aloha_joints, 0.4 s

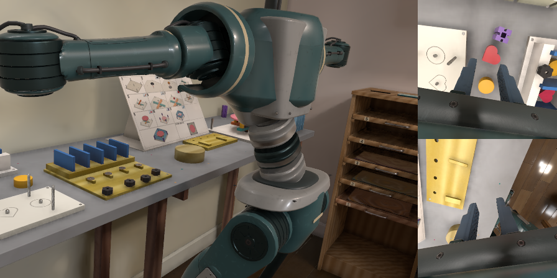R joints 65 98 -62 133 -85 90 96, 285 -380 179, 0 0 -100, -87 -50 0, 29. L joints 59 78 -60 71 73 -85 -103, 425 629 112, 2 19 -98, 99 -11 0, 34. Torso joints 391. Base. Camera -386 830 389, 54 -81 -25, -81 -57 10
[1.025, 1.355, -1.043, 1.243, 1.279, -1.479, -1.803, 0.31, 1.137, 1.713, -1.085, 2.321, -1.489, 1.571, 1.668, 0.26, 0.391, 0.000, 0.000, 0.000]

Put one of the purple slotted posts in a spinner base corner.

[1.123, 1.228, -1.110, 0.934, 1.220, -1.387, -2.069, 0.31, 1.138, 1.713, -1.084, 2.321, -1.488, 1.572, 1.668, 0.26, 0.390, 0.000, 0.000, 0.000]
